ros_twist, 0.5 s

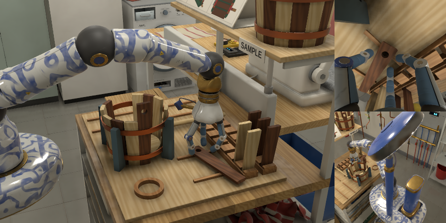R 638 -96 935, -5 -1 -100, 97 25 -5, 48, tips 0 -50 146, 20 11 147, -20 11 147. Base. Camera 171 -1031 1565, 31 84 -44, 93 -36 -2

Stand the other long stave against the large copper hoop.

twist: {linear: {x: 0.001, y: 0.001, z: -0.029}, angular: {x: 0.00, y: 0.00, z: 0.00}}
gripper: {position: 0.048}
thumb: {thumb_x: 0.000, thumb_y: 0.000, thumb_z: 0.000}
index: {index_x: 0.000, index_y: 0.000, index_z: 0.000}
middle: {middle_x: 0.000, middle_y: 0.000, middle_z: 0.000}
cmd_vel: {linear: {x: 0.000, y: 0.000}, angular: {z: 0.000}}
